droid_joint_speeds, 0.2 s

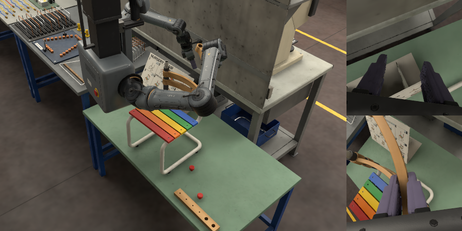R joints 131 64 -101 114 -63 38 -76, 458 -193 565, 17 61 -78, 84 -50 -20, 15. L joints 106 30 -114 85 -56 4 -56, 639 155 324, 33 -16 -93, -41 -91 1, 55. Torso joints 413. Base. Camera -540 -1407 1593, 42 63 -66, 85 -53 3

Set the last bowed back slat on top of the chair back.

[0.06, -0.31, 0.06, 0.25, 0.04, 0.10, -0.59, 1.00, -0.01, 0.00, 0.00, 0.00, 0.01, -0.01, 0.00, 0.42, 0.006, 0.000, 0.000, 0.00]
